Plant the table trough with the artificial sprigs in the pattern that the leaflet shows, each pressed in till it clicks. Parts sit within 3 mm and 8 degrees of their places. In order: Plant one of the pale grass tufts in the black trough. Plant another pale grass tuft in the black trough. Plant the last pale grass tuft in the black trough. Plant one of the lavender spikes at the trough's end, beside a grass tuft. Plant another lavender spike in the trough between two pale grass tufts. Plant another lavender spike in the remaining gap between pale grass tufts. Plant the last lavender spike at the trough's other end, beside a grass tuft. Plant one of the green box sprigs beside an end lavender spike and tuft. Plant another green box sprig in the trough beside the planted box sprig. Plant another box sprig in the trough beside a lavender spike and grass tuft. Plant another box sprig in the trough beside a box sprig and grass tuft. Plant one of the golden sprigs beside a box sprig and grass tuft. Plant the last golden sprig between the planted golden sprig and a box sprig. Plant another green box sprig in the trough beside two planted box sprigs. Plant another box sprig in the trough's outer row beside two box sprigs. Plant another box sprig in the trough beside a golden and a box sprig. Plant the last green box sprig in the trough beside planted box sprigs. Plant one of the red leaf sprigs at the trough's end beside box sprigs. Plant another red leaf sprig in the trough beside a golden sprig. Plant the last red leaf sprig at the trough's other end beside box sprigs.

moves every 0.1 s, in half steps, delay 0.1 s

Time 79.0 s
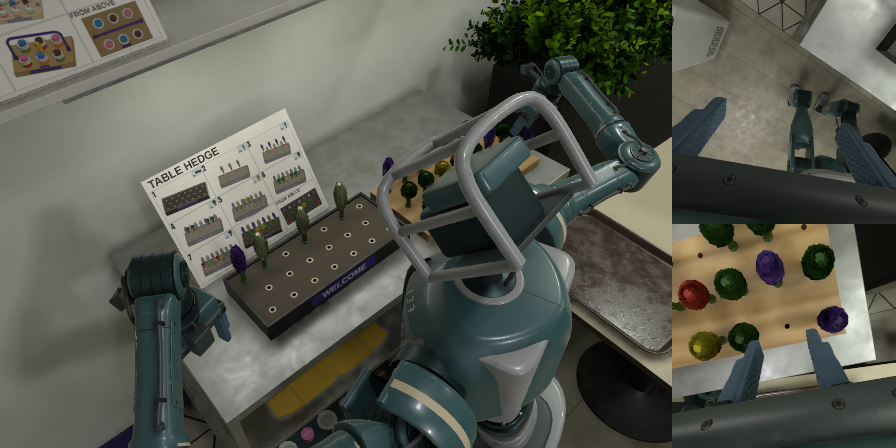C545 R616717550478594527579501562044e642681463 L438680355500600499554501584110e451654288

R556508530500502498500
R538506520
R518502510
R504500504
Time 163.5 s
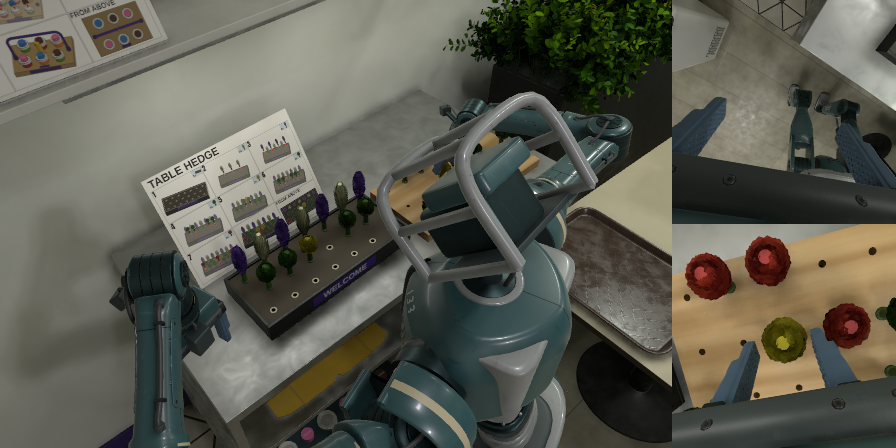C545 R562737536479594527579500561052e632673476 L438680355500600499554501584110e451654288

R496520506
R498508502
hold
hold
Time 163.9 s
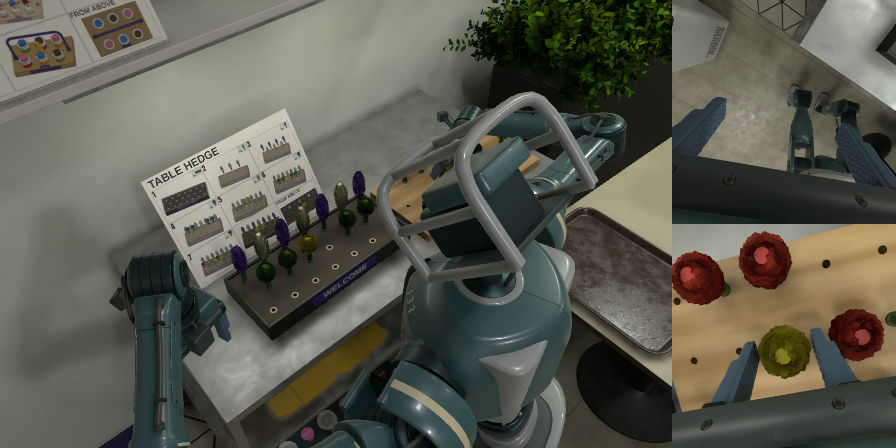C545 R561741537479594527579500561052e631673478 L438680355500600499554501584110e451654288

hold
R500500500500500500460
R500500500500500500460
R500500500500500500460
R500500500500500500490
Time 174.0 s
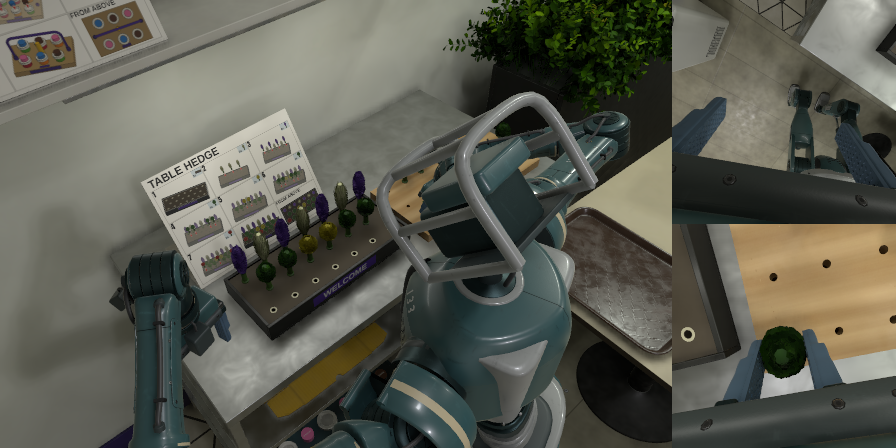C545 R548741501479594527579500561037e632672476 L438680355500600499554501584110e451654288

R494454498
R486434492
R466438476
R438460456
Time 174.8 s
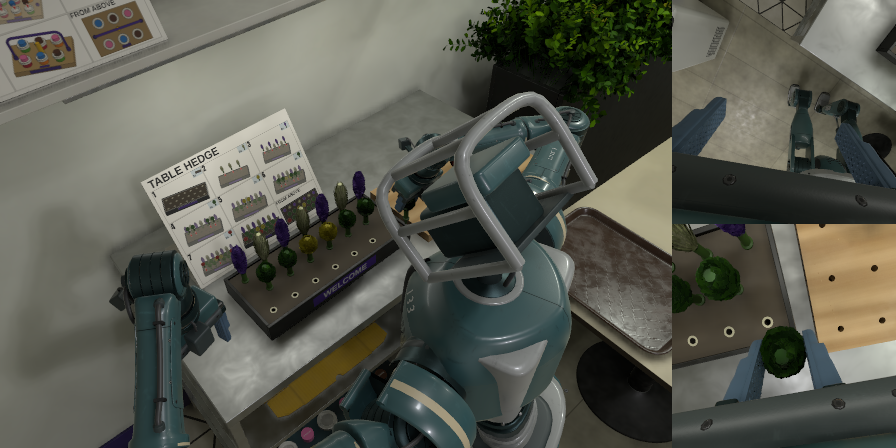C545 R526725486479594526578500562037e609679494 L438680355499600499554501584110e451654288

R412496440
R412496438
R412498436500498502500
R412496438
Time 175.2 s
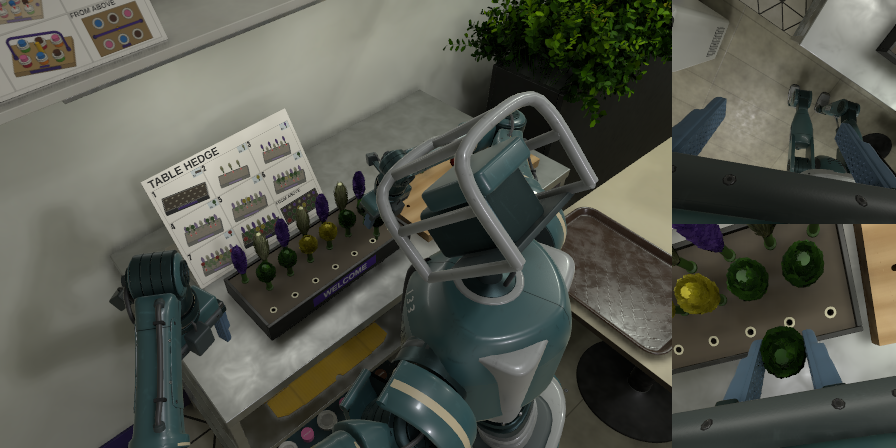C545 R507724473479594527578500562037e579683502 L438680355499600499554501584110e451654288

R414498438500498500500
R414498438
R414496438e382498473
R414496438e390494464
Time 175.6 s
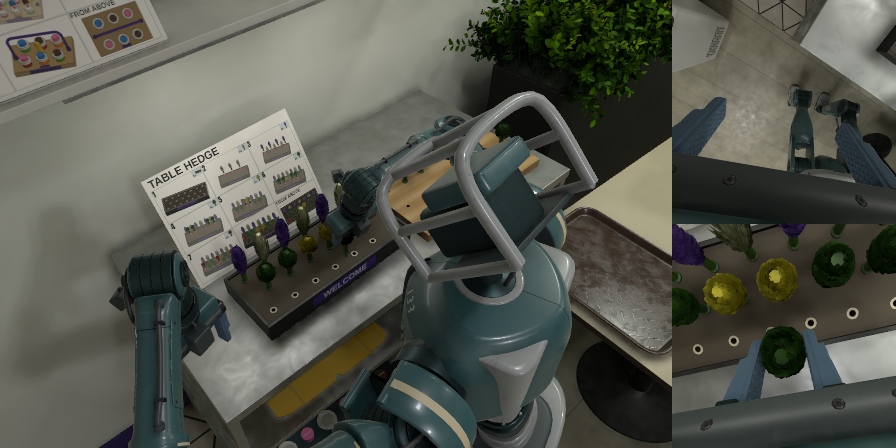C545 R488724460479594527578499563037e550684498 L438680355499600499554501584110e451654288

R414496438498498502500e398482456
R414496440e410470454
R420498444e420476452
R428502450500498502500e432494452
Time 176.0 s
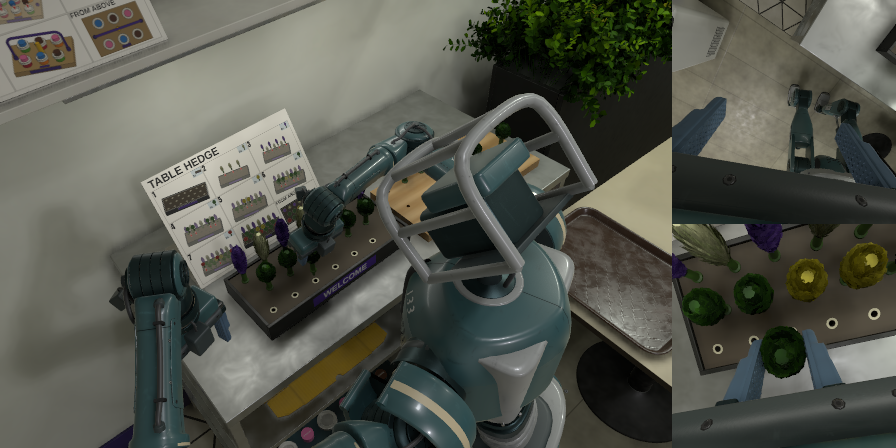C545 R472723448479594526578500563037e534681491 L438679355499600499554501584110e451655288

R448514462e452510462
R472524480e476514478
R490526494e494512494
R498514500
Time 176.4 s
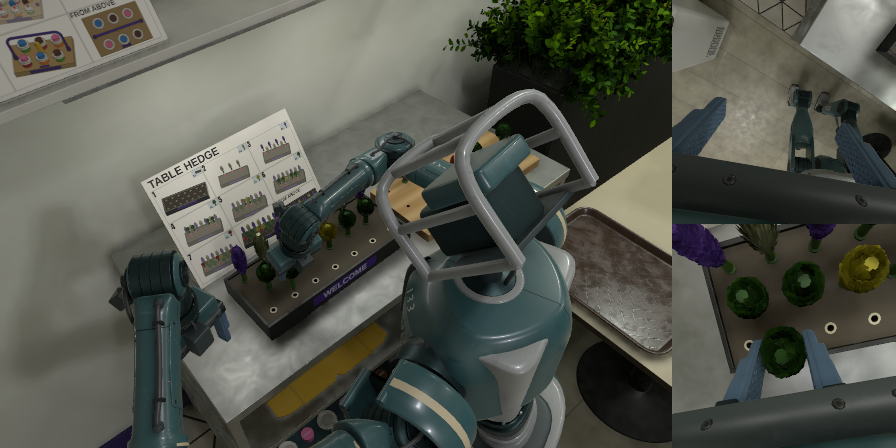C545 R462727441478594526577500564037e523682483 L438680355499600499554501584110e451654288

hold
R500498500
hold
R502504500
R504510500
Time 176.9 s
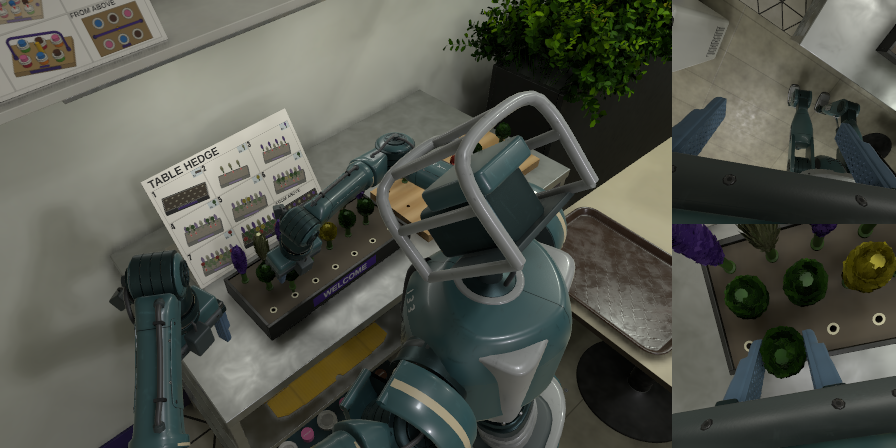C545 R462728441478594526577501564037e523682483 L438680355500600499554501584110e451654288

R504516500
R500522504
R498520504
hold
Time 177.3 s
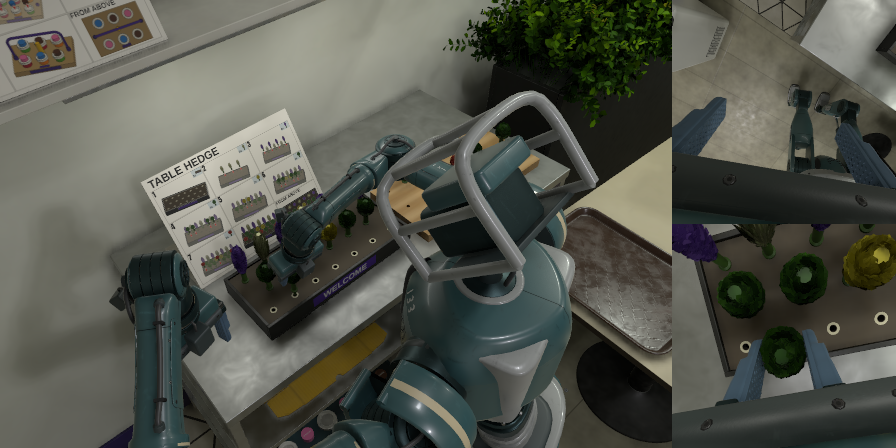C545 R462732442478594526577500564037e524684483 L438680355500600499554501584110e451654288

hold
hold
R502512500
R502524498
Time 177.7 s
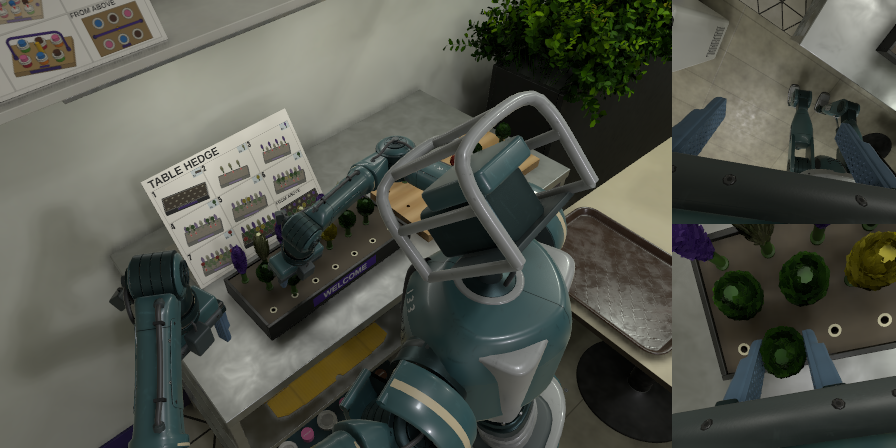C545 R462732442478594526577501564037e524685483 L438680355500600499554501584110e451654288

R500530498
R500528498
R500526500
R502522500
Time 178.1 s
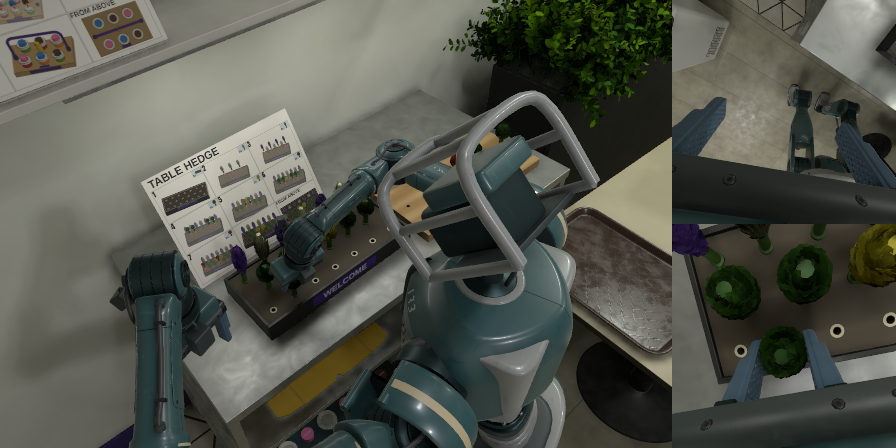C545 R462735442477594527577500564039e524686483 L438679355499600499554501584110e451654288

R502510500
R502498500
R502494498
hold
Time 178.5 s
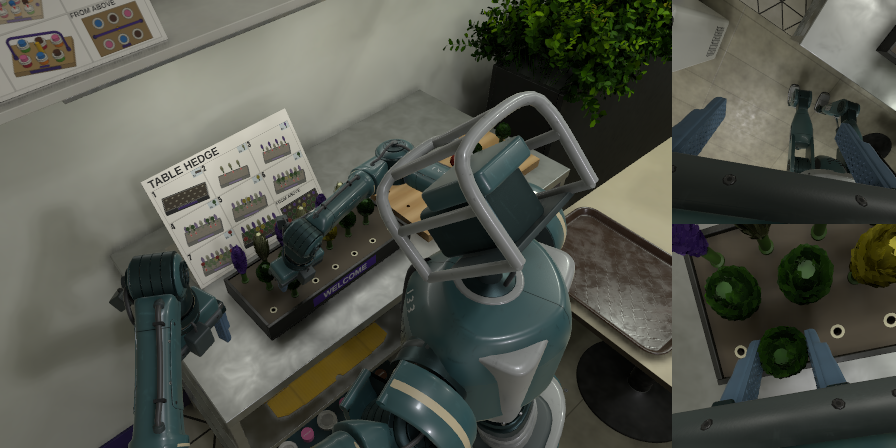C545 R462735442477594527577500564041e524687483 L437680355500600499554501584110e451654288

hold
hold
R502494498498498498510
hold
hold
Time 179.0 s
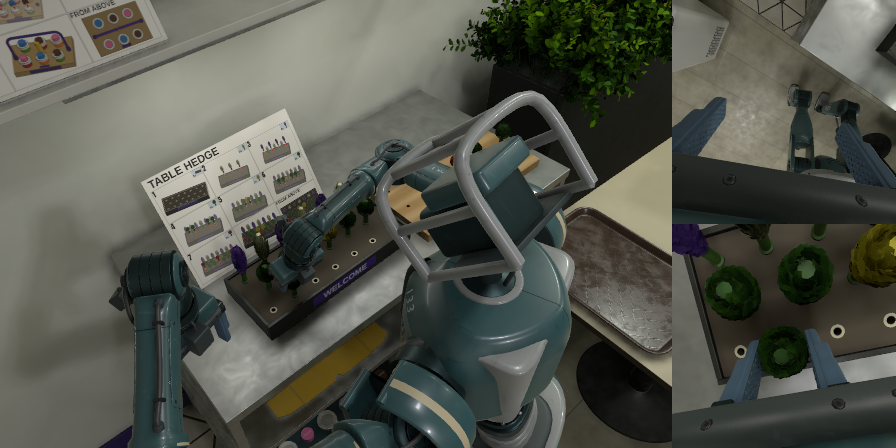C545 R462735442478594527577500564045e524686483 L437680355500600499554501584110e451654288

hold
R500498502
R502482502
R506464504
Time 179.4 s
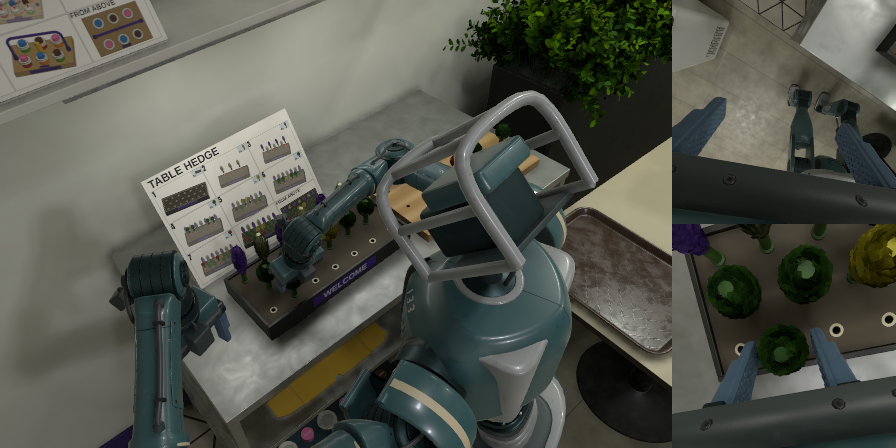C545 R462734442478594526577500564052e524686483 L438680355500600499554501584110e451654288

R518446512e512470512
R532438524500502500500e526460524
R556448542e550468540
R574474552e572490546
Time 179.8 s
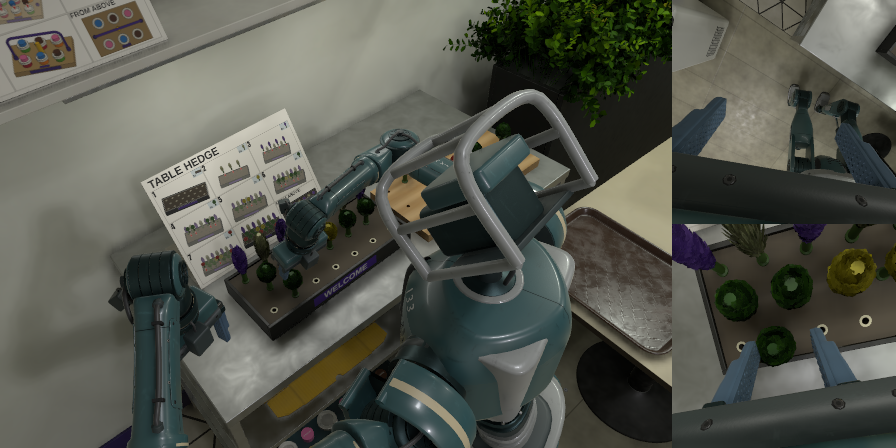C545 R468723445478594526577500564052e530679489 L438680355500600499554501584110e451655288

R586490560
R586502560
R588506560
R588506562
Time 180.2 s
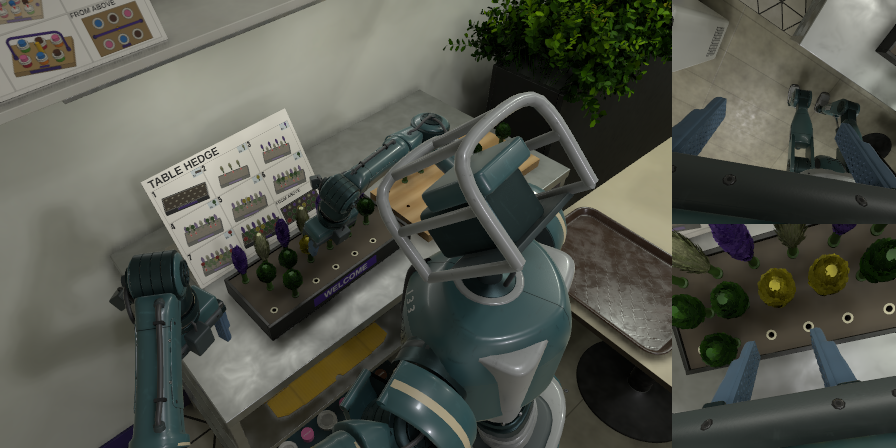C545 R486721458478594526577501564052e552680499 L438680355500600499554501584110e451654288

R588506562
R590506562500502498500
R586506560
R588506562
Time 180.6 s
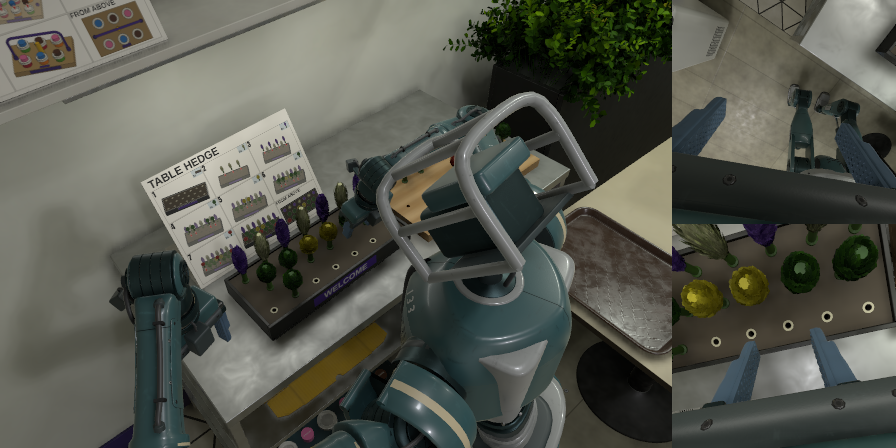C545 R503722470478594526577501563052e572680502 L438680355500600499554501584110e451654288

R588506560
R588504560
R586504560
R586504562502502498500
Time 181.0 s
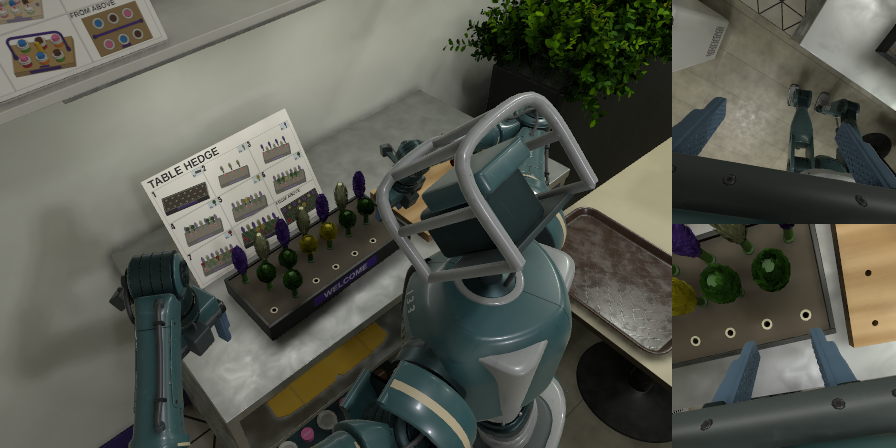C545 R525723484478594526577501563052e610678494 L438680355500600499554501584110e451654288

R588504562
R590506562e602492420
R590506562
R586504560
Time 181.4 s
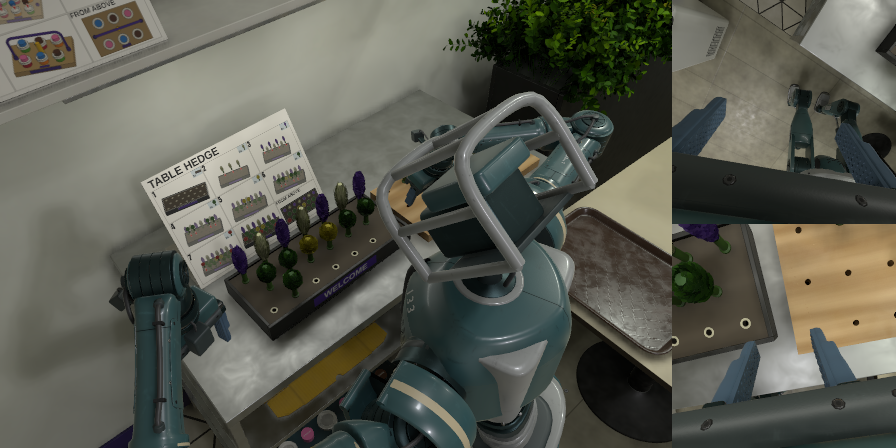C545 R544724497478594527578500563052e632676476 L438680355500600499554501584110e451654288

R588504560
R588504562500502498500
R588506560e534498444
R590506562e524506454
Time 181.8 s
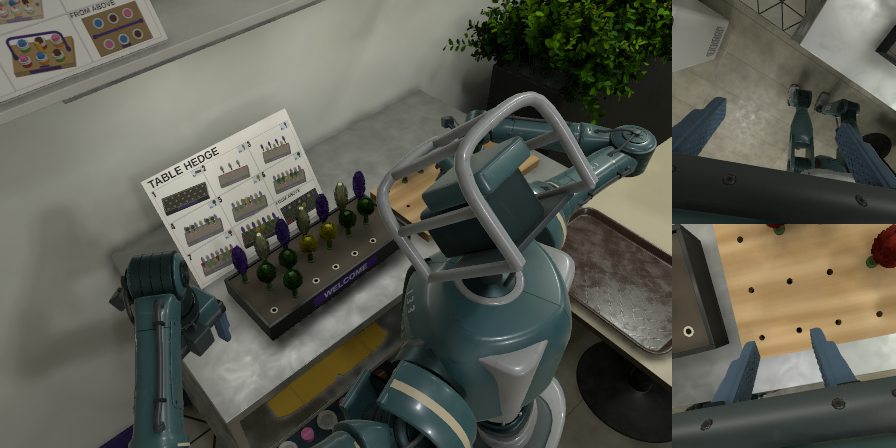C545 R560725509479594527578500562052e641674465 L438680355500600499554501584110e451654288

R588504562e520508462
R588504562e516504468
R588506560e510502478
R586504558500502498500e504504490
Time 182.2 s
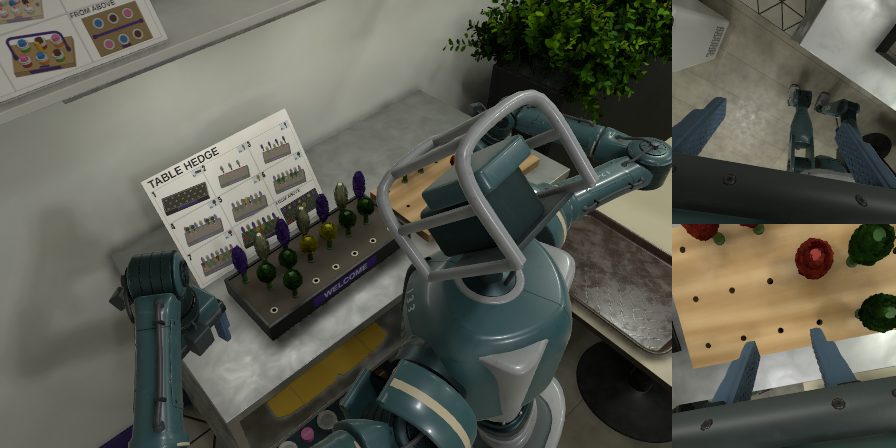C545 R580726522478594527579501562052e645675456 L438680355500600499554501584110e451654288

R578506554e502502496
R568510546e502506498
R550508534
R534506524
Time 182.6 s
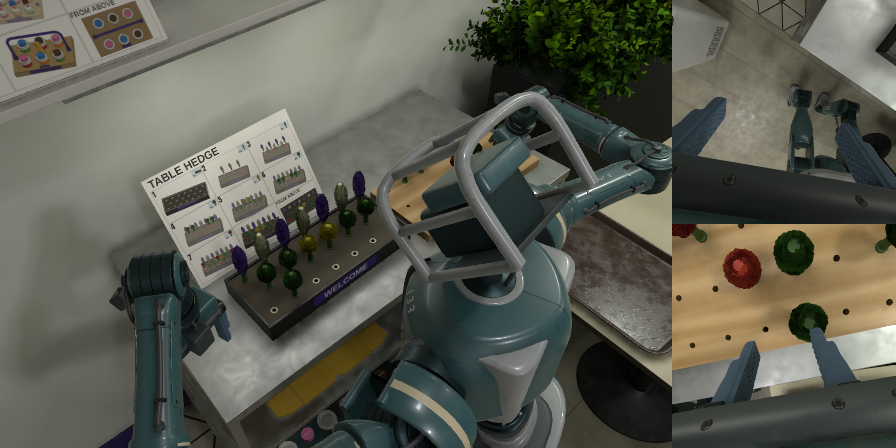C545 R597728534479594527579501561052e646676455 L438679355500600499554501584110e451654288

R518504512
hold
hold
R492514506
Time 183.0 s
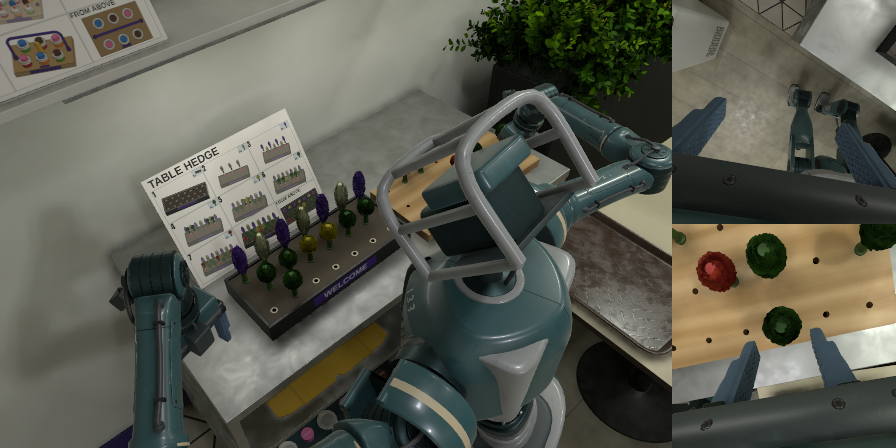C545 R602729537479594527579500561052e646676455 L438680355500600499554501584110e451654288

R488530512
R486544514
R488548514
R490540512
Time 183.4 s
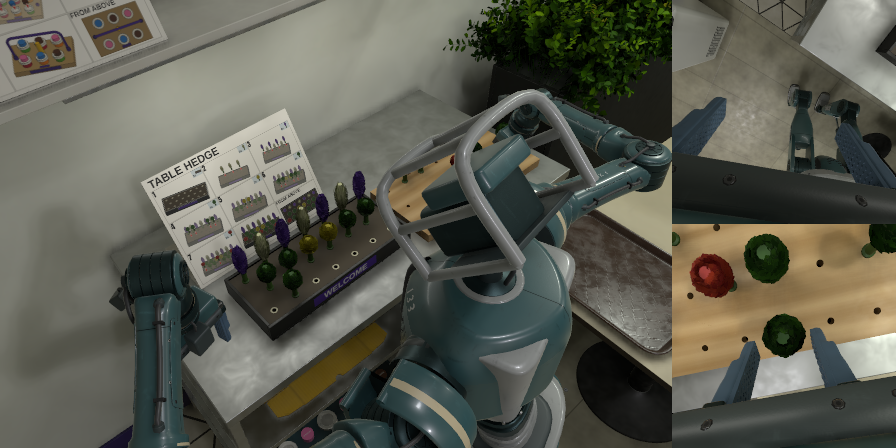C545 R599736539479594527579500561052e644677459 L438680355500600499554501584110e451654288

R494528508
R498514504
hold
hold
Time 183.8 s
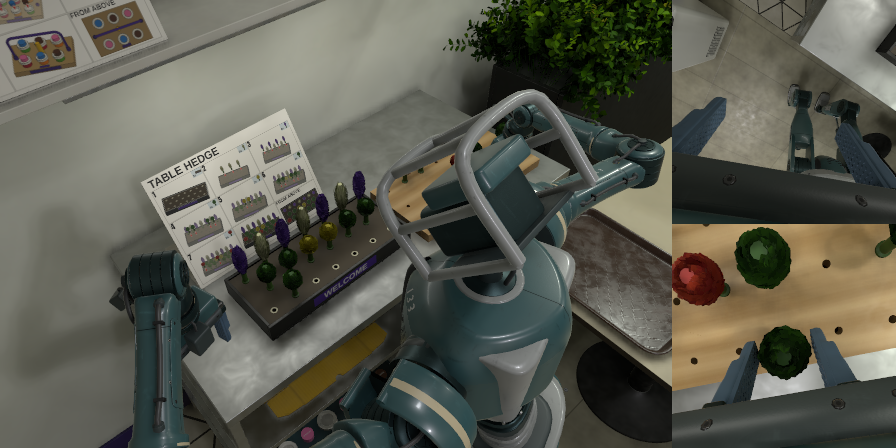C545 R598741541479594527579500561052e643677461 L438680355500600499554501584110e451654288

hold
R500500500500500500460
R500500500500500500460
R500500500500500500460
R500500500500500500490
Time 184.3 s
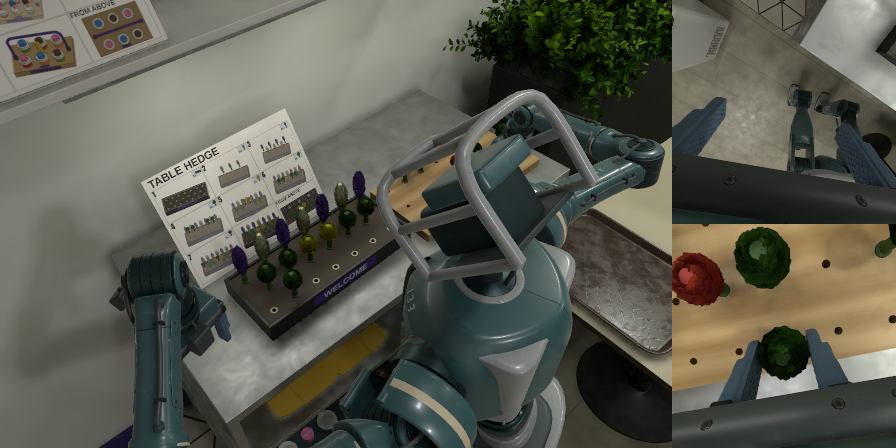C545 R598741541479594527579500561042e643677461 L438680355500600499554501584110e451654288

R500500500500500500490
R500500500500500500490
R500500500500500500490
R500500500500500500490
R498490500
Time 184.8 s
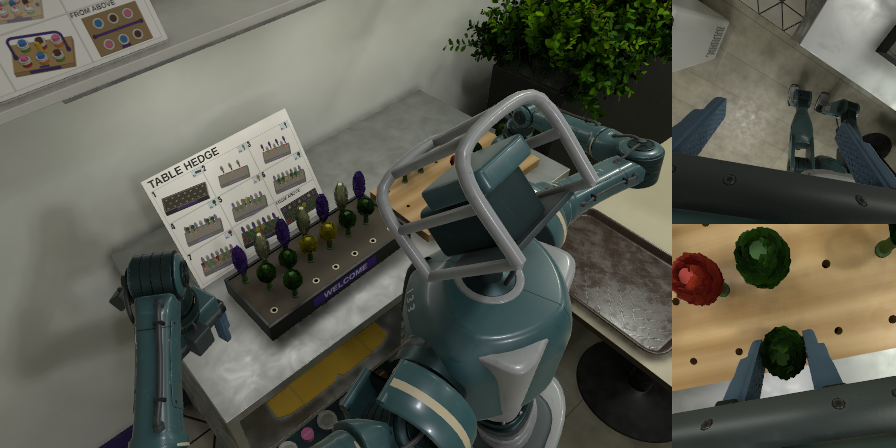C545 R598741541479594527579500561037e643677461 L438680355500600499554501584110e451654288

R498472500e504506496
R494452496e504502494
R486436490
R464440474
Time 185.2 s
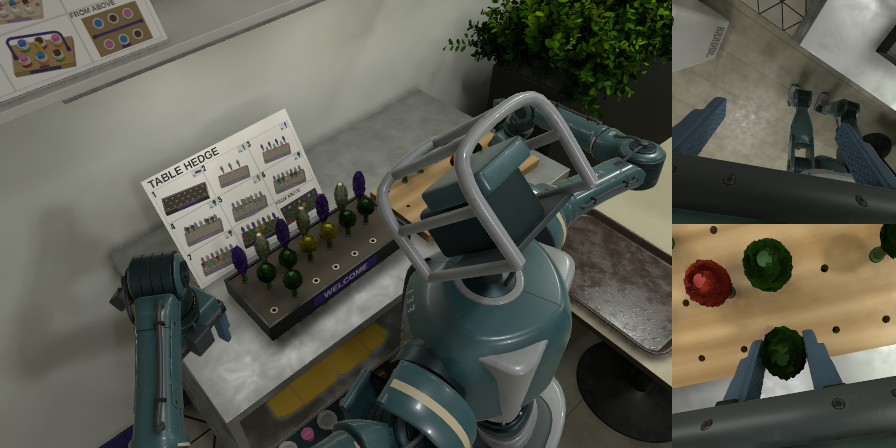C545 R597735541479594527579500561037e644678460 L438680355500600499554501584110e451654288

R438462454
R420480442
R414492440
R412498438500498502500e492498514
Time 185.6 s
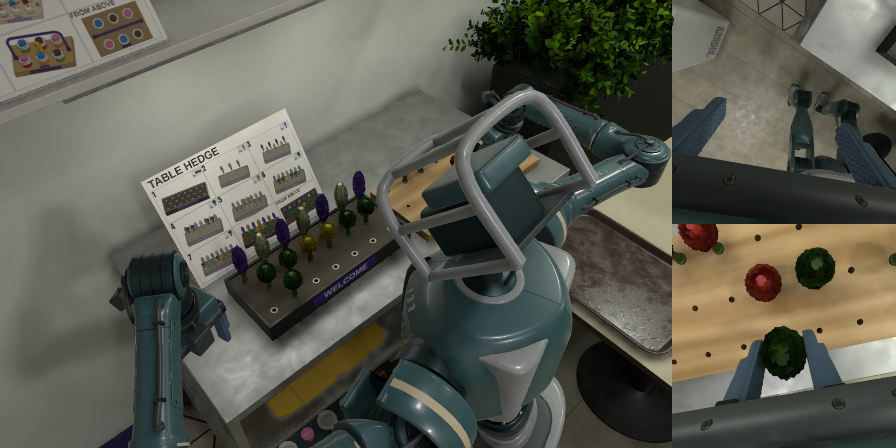C545 R583726530480594527579499561037e644674460 L438680355500600499554501584110e451654288

R412498436e490504520
R414498436e480502532
R412498436e474498542
R412500436e468506550
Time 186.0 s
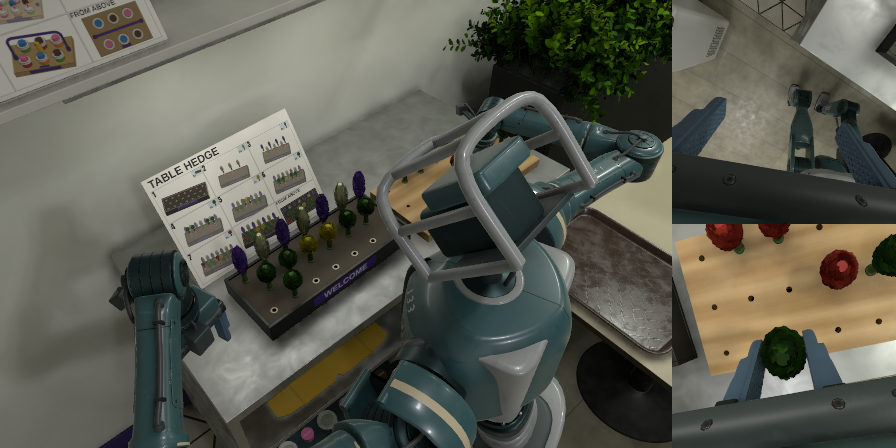C545 R564725517479594527579499562037e640675466 L438680355499600499554501584110e451654288

R412498438
R414498438500498500500
R412498436
R412498436
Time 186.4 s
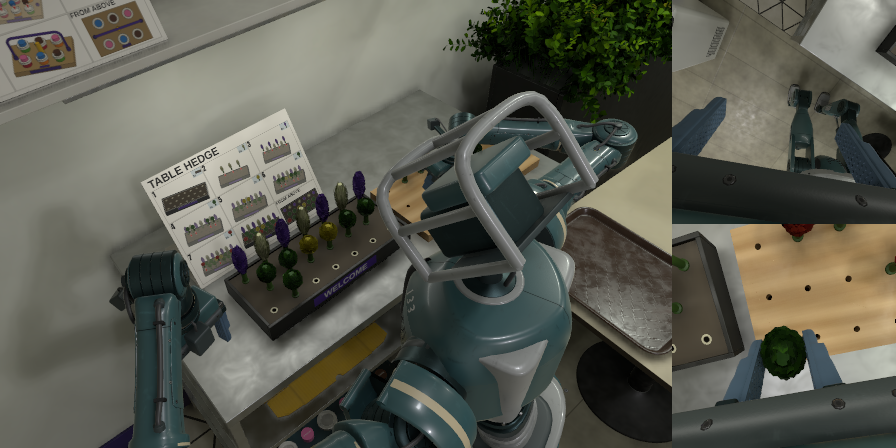C545 R548725505479594527578499562037e632675476 L438680355499600499554501584110e451654288

R414498438
R414498438498498502500
R412498436
R412498436
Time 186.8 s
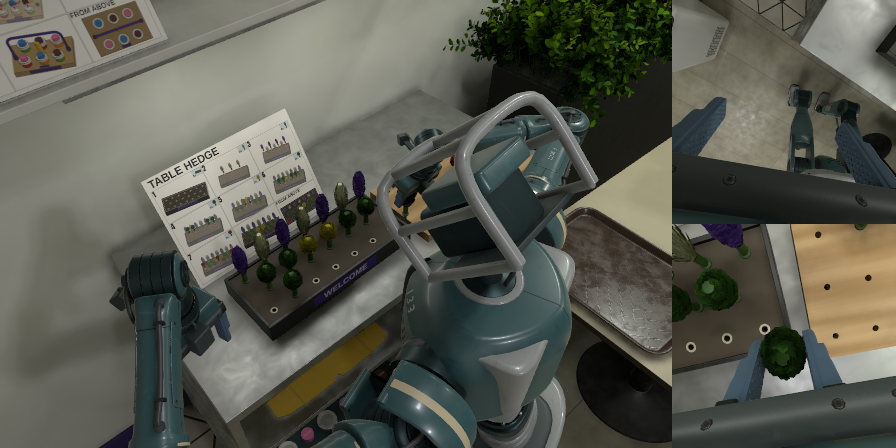C545 R526724489479594527578500563037e607678495 L438680355499600499554501584110e451654288

R412498436e366508545
R414498436
R414498438500498502500
R412498436
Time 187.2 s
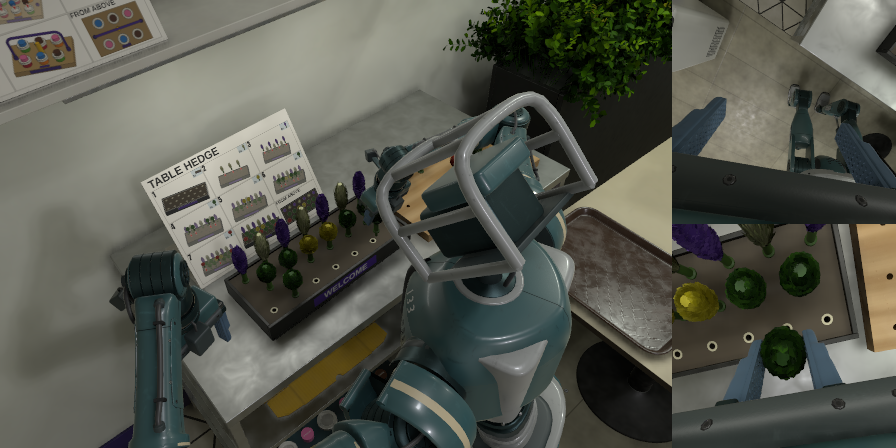C545 R510724477479594527578499563037e584680502 L438680355499600499554501584110e451654288

R414498438
R414498436
R414498436e386496472
R420500442
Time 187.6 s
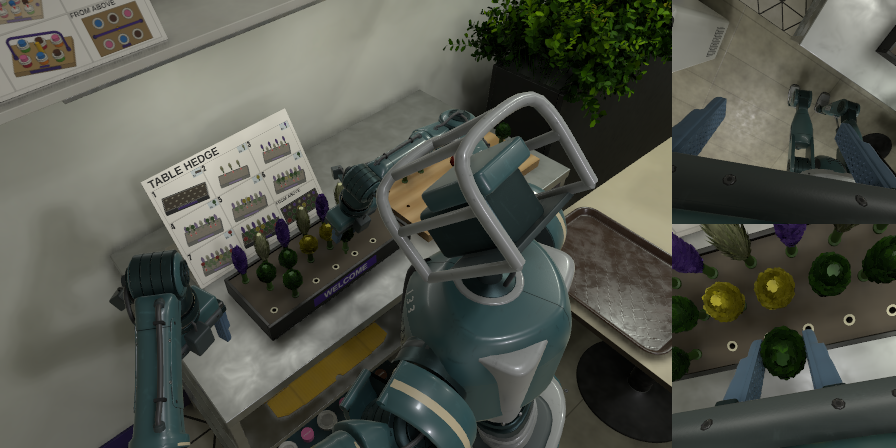C545 R488724462479594527577499563037e550681498 L438680355499600499554501584110e451654288

R428504448
R448516460
R474526480
R490526494
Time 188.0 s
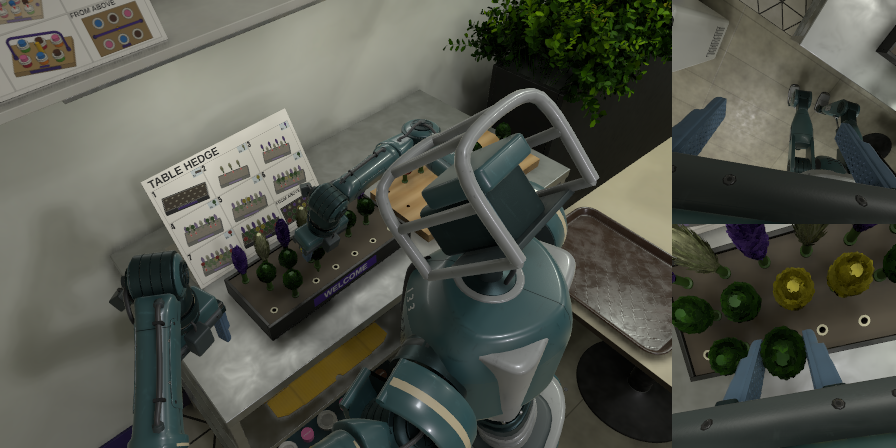C545 R475725453479594527577499563037e537682493 L438680355500600499554501584110e451654288

hold
R500502500500498500500
hold
hold
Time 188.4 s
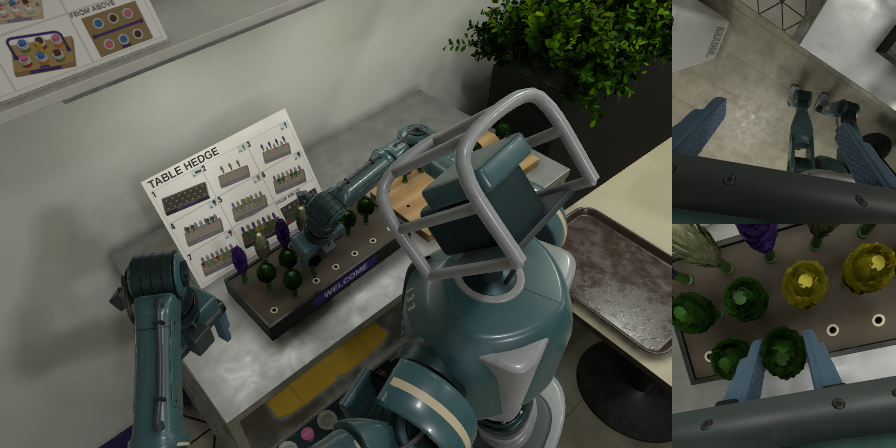C545 R474728452478594527577500564037e536683492 L438680355500600499554501584110e451654288

R504504498
R506510498
R502518500
R498522504
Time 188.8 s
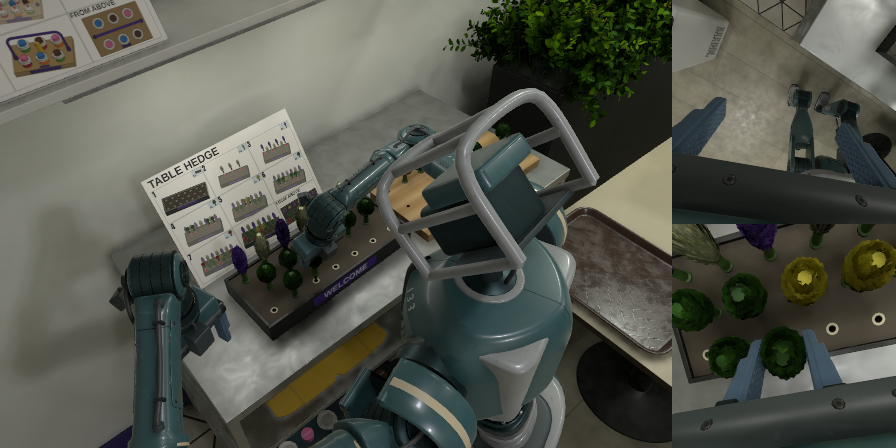C545 R475729451478594527577500564037e536684492 L438680355500600499554501584110e451654288

R498516504
hold
hold
R500512500
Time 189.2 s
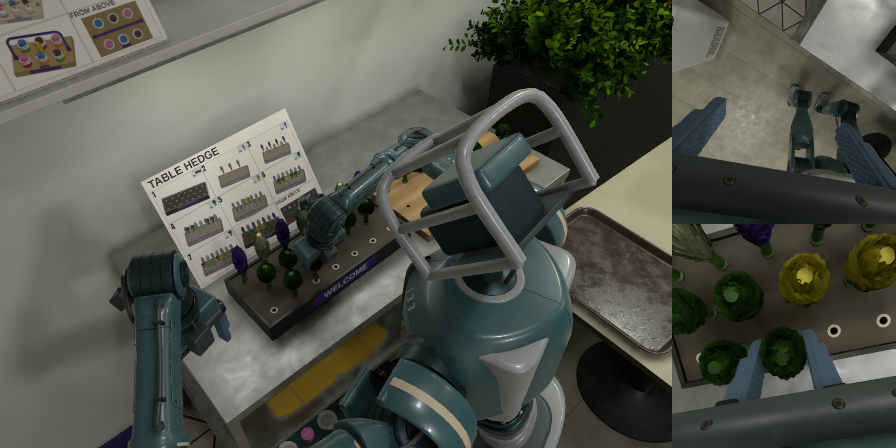C545 R474732452478594526577500564037e537686492 L438680355500600499554501584110e451654288

R502522498
R502528498
R500528498
R500526500
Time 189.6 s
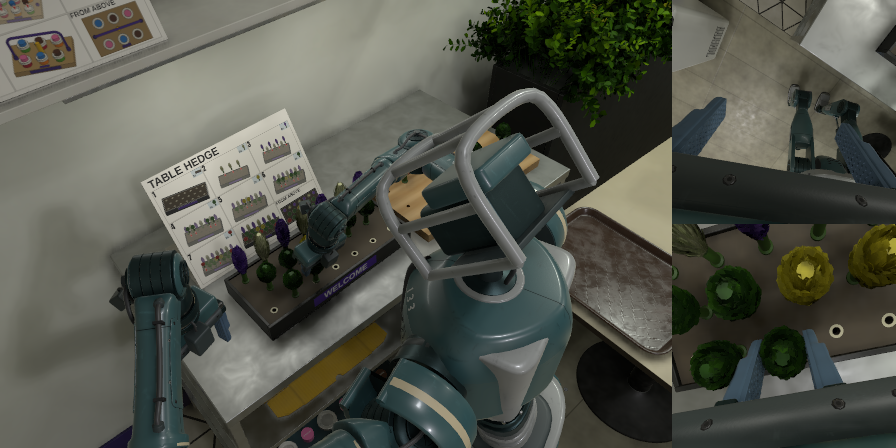C545 R474735452478594527577500564038e537687492 L438680355500600499554501584110e451654288

R500522500
R502510500
R502498500
R502496500
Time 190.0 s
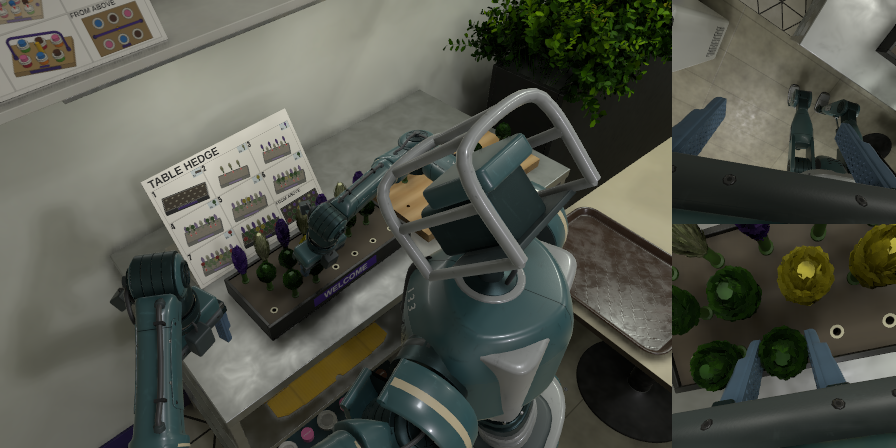C545 R474735452478594527577500564041e537687492 L438680355499600499554501584110e451654288

R502494500
hold
hold
R502494500500500500510
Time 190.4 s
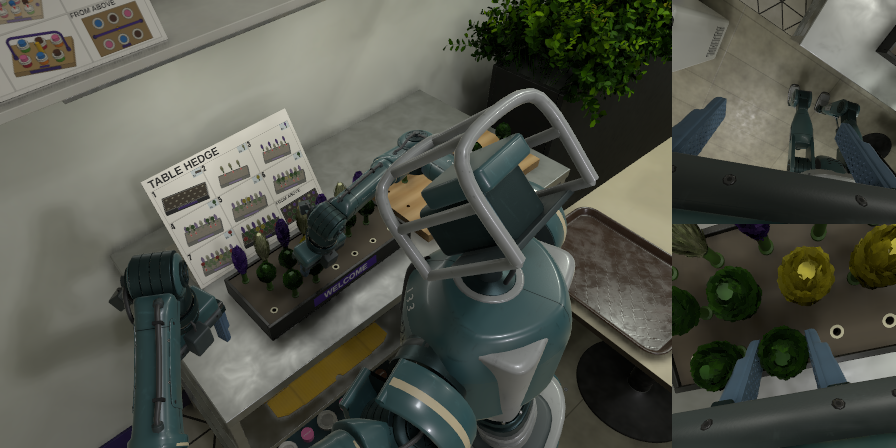C545 R474735452478594527577499564042e537687492 L437680355500600499554501584110e451654288

hold
hold
hold
R500498500
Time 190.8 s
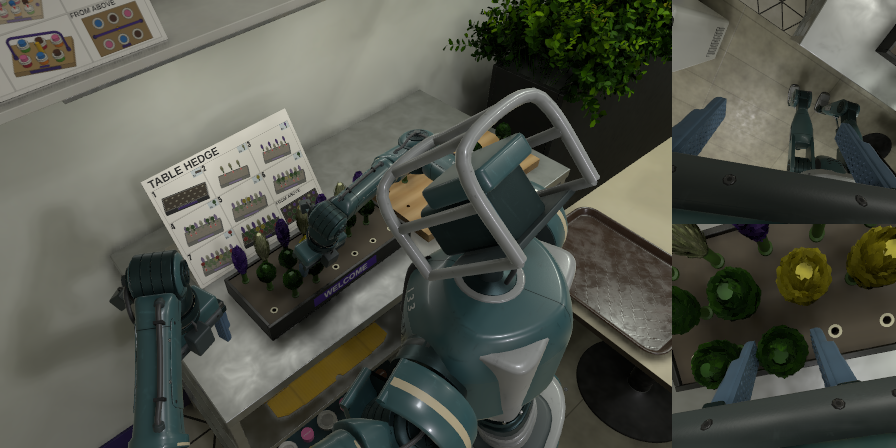C545 R475734452478594527577500564052e537687492 L438680355499600499554501584110e451654288

R502482500
R506462504
R516444516
R530436530e536462522
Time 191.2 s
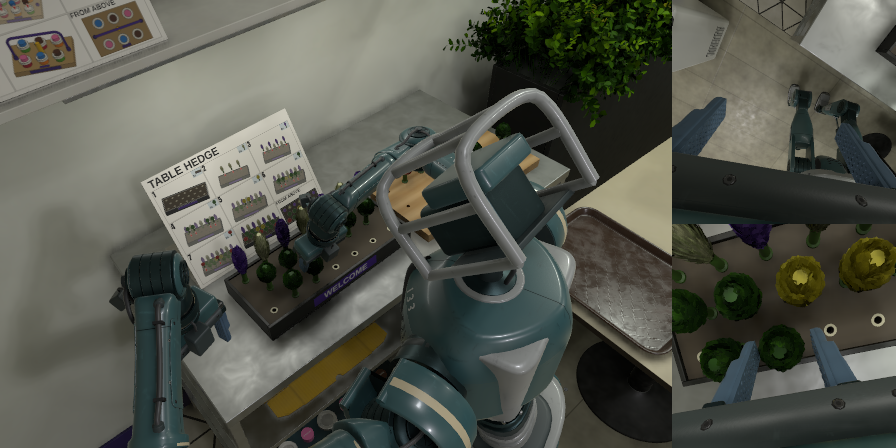C545 R475729452478594526577500564053e537685492 L438680355500600499554501584110e451654288

R554452550
R574478566500502500500
R582494574
R584502574
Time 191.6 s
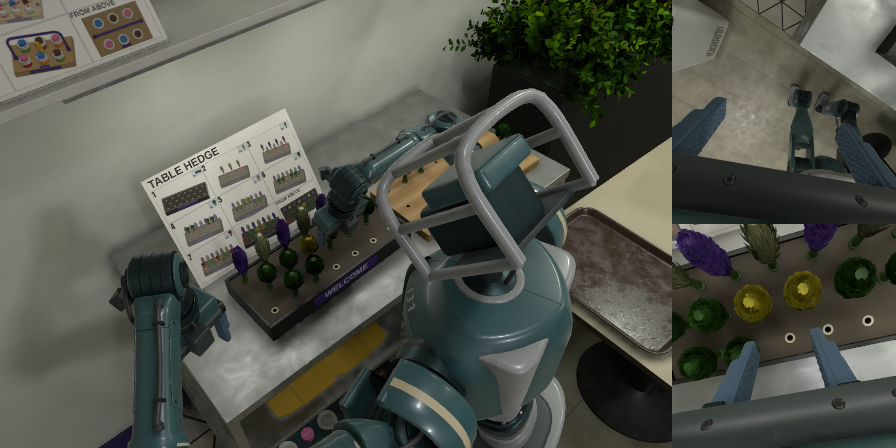C545 R488720464478594527577500564052e551680499 L438680355500600499554501584110e451654288

R582506574
R584508576
R584506576
R582504574
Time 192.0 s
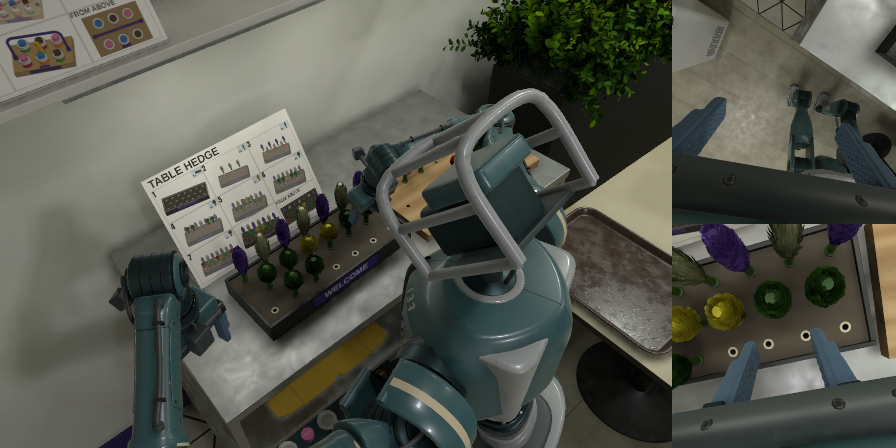C545 R507722480478594526577500564052e580680502 L438680355500600499554501584110e451654288

R584506574500502498500
R582506574
R582506576
R582506576
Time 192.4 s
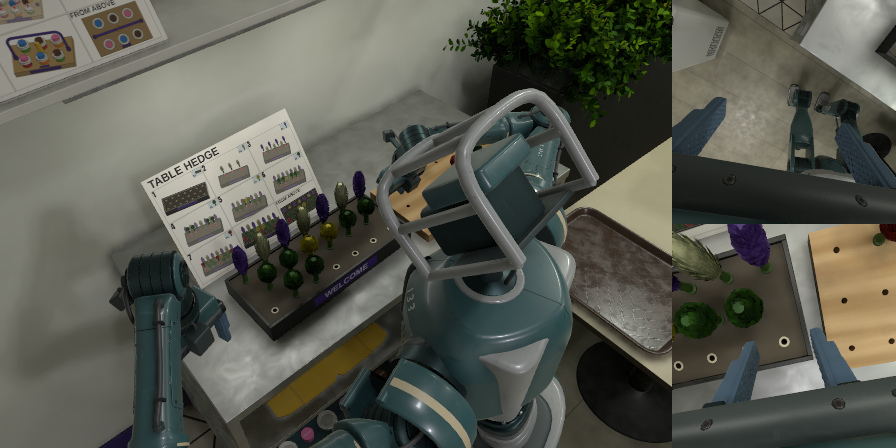C545 R525723496478594526578500563052e607678495 L438680355500600499554501584110e451654288

R584506574
R584506574e572490444
R584506574e558498448
R582506574500502498500
